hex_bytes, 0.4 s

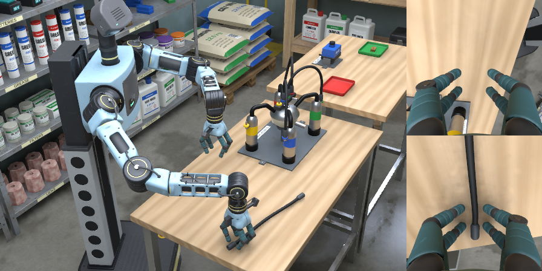R 59 1164 1187, 0 100 0, 67 1 -74, 30, tips 19 -23 131, 19 23 131, -19 23 131, -19 -23 131. L 0 1073 1576, 0 100 0, -87 0 49, 44, tips 19 30 131, 19 -30 131, -19 -30 131, -19 30 131. Base. Camera 1179, -2 54 84, 100 5 0

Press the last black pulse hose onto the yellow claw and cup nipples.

800800800800800800D1D8008447FF8007B97FF8007B88048008397FF8008008008008008009A5800800800800800800800800800800800800800800800
